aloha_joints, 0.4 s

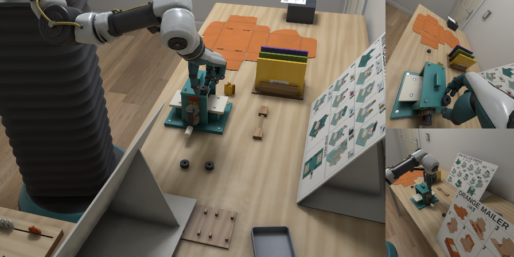R joints 36 34 70 59 -88 -54, 542 -412 138, -1 0 -100, 69 73 -1, 30, tips 15 24 124, 24 70 126, 6 70 125, -10 40 65, -22 39 58. Torso joints 428. Base. Camera 521 -1348 720, -1 79 -61, 100 0 -1
[0.627, 0.593, 1.223, 1.031, -1.536, -0.937, 0.32, 0.015, 0.024, 0.124, 0.024, 0.070, 0.126, 0.006, 0.070, 0.125, -0.010, 0.040, 0.065, -0.022, 0.039, 0.058, 0.428, 0.000, 0.000, 0.000]

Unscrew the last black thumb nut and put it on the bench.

[0.393, 0.533, 1.566, 0.565, -1.319, -0.058, 0.32, 0.015, 0.024, 0.124, 0.024, 0.069, 0.126, 0.006, 0.070, 0.125, -0.010, 0.040, 0.066, -0.021, 0.039, 0.059, 0.428, 0.000, 0.000, 0.000]
